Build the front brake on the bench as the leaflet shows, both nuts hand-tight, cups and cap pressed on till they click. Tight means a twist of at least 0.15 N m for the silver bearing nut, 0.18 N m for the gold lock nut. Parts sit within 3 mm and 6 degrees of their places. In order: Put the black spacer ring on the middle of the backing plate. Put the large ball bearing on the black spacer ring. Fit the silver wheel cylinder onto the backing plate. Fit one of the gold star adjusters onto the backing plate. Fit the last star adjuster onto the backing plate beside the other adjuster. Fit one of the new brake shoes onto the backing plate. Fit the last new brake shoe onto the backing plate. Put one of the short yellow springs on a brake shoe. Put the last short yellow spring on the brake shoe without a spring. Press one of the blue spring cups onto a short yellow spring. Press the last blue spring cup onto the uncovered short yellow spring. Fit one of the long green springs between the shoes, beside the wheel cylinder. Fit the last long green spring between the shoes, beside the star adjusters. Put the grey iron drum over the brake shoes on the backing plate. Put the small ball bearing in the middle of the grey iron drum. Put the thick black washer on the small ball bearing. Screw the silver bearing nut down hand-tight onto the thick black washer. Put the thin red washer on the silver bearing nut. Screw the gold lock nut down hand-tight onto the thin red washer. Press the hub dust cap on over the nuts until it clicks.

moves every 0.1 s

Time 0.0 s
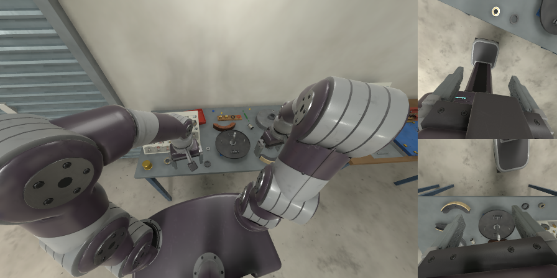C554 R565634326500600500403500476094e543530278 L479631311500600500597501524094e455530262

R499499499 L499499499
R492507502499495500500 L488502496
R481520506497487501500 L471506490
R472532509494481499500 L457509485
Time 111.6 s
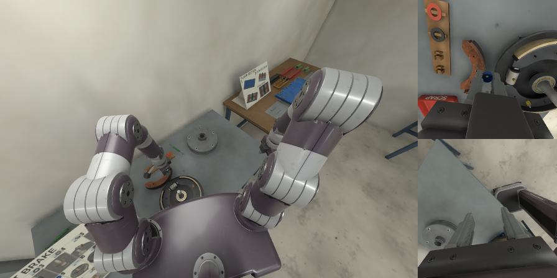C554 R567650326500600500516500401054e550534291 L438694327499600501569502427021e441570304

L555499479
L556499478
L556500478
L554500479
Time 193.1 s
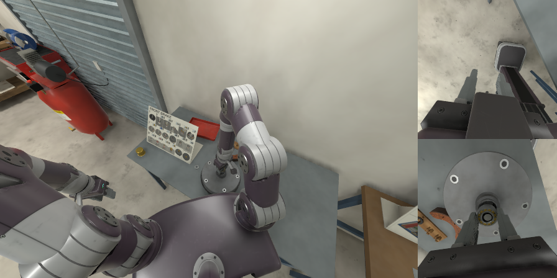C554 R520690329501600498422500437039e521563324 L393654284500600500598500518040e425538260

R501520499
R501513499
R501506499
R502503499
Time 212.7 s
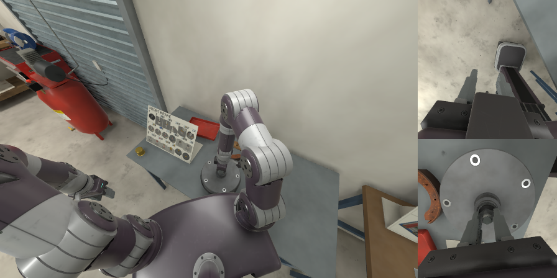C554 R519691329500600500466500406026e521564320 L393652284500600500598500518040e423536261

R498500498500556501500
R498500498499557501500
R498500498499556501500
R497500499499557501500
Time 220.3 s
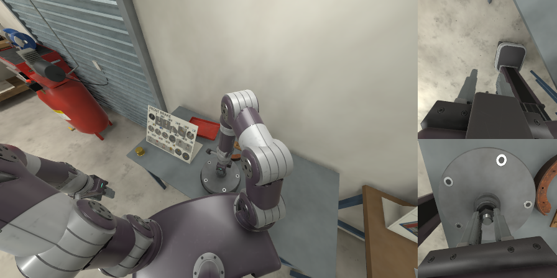C554 R520691328502600499544500590026e521564321 L393652284500600500598500518040e423536261

R498499499500560500500
R498499500500547501500
R499499500501524501500e510506469 Le503503498
hold
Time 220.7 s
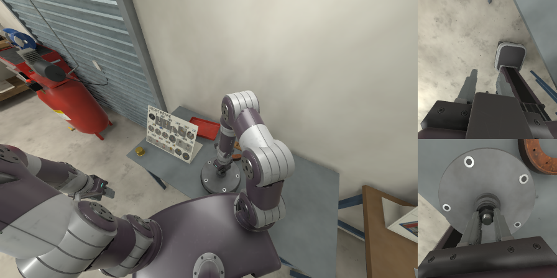C554 R520691328501600500583499555026e522564320 L393652284500600500598500518040e424536261

R499499500e508505473
R499499500499500500500e508505474
Re508505473 Le499499500
hold
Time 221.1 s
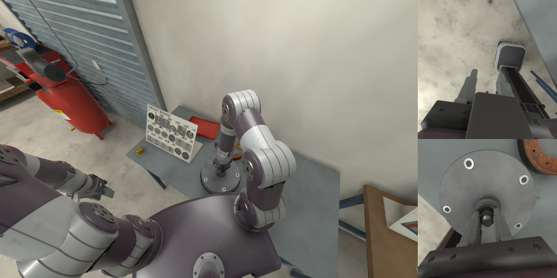C554 R519690329500600501584500554027e521563320 L393651284500600500598500518040e424536260

R499500500500500500500
L498495500
hold
hold
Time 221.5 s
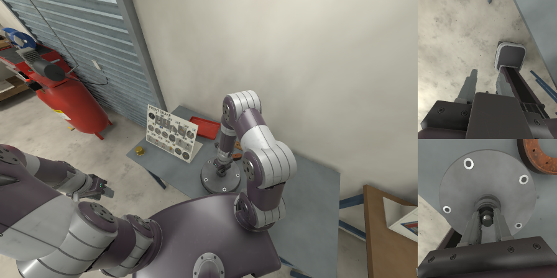C554 R520690329500600501584499554026e522563319 L393650284500600500598500518040e425536260

hold
R499499500500499500518
R499498500
hold
R500499499
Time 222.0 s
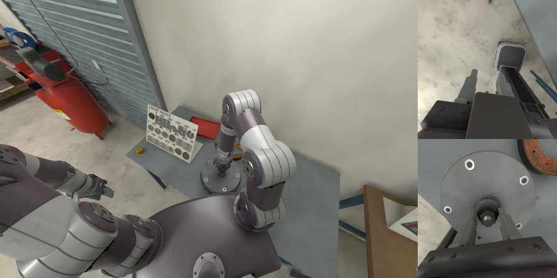C554 R520690329500600501584499554044e522563319 L393651284500600500598500518040e425536260

hold
hold
hold
hold
hold
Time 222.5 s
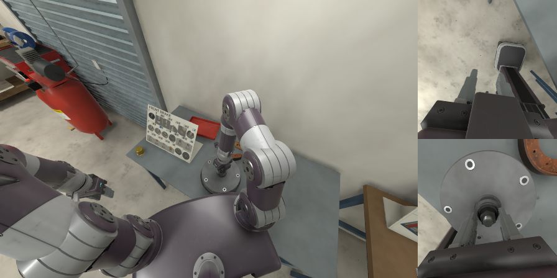C554 R519690329500600501584499554044e522563319 L393651284500600500598500518040e425536260

R500498499 L501502499e501504499
Re500499500 L501506499e501508499
R501499499e500499500 L501511499e501513499
Re500500500 L501514499e501516499
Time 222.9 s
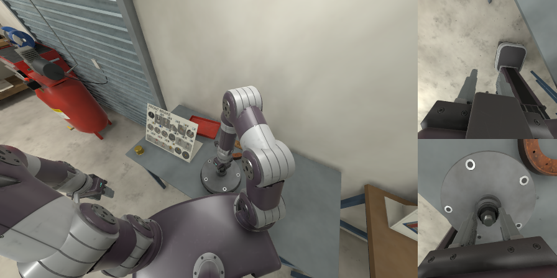C554 R519686329500600501584499554044e522559319 L393651284500600500598500518040e425535260

Re501501500 L501517499e500517499
Re500501500 L500517499e498516501
Re500501500 L501515499e497513502
R501500499e500501500 L501509499e498508501
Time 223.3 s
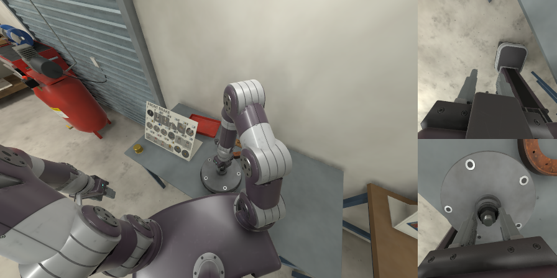C554 R519682329500600501584499554044e523555319 L393653284500600500598500518040e425538260

Re500502500 L501505499e499505500
Re500501500 L501502499e500503500
L501501499e504505497
R500500499 L501502499e504506497
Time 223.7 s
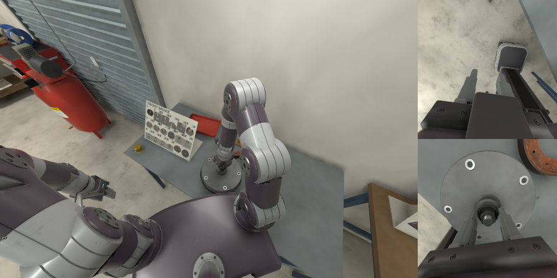C554 R519681329500600501584500554044e523554319 L393654284500600500598500518040e425539260

L501502499
hold
hold
R502499499500482500500
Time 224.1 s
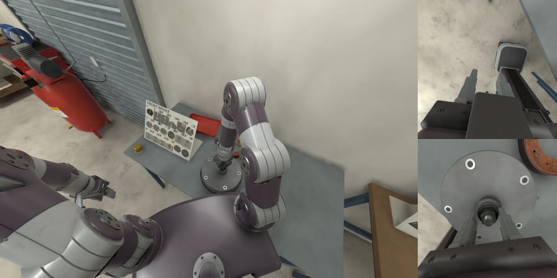C554 R519680329500600501584500554044e522553319 L393654284500600500598500518040e425539260

R503497498499463499500
R503497498499454499500
R502499499500454500500
R501500499500454500500
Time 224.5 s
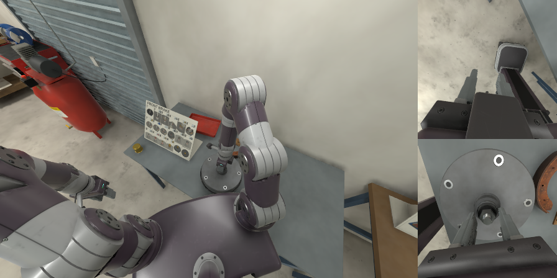C554 R520680329500600500539500592044e523553320 L393654284500600500598500518040e425539260

R501500498500454500500
R501499498500454500500
R501499499500457500500e502501493 Le500499500
R501499500500473500500
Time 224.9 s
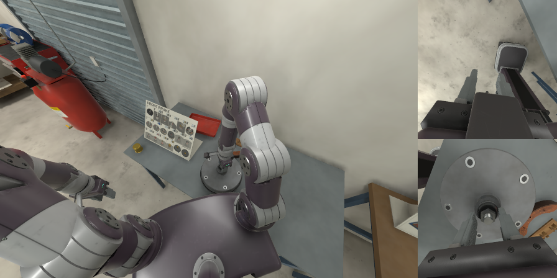C554 R520679329500600500468500595044e523552318 L393653284500600500598500518040e425538260

hold
L500499499
R501500499
hold
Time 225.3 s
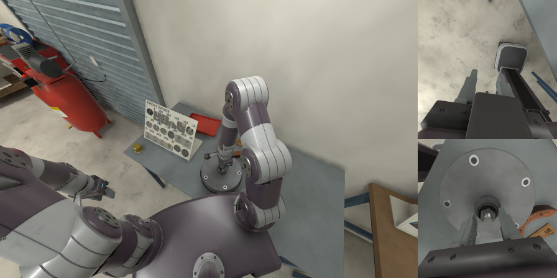C554 R520679329500600500465500594044e523552318 L393653284500600500598500518040e425538260

hold
R501500499e499500502 L501497499e500498500
Re498500504 L501494499e500494500
Re498500504 L501490499e500491500
R500500500e499500502 L501487499e502489499
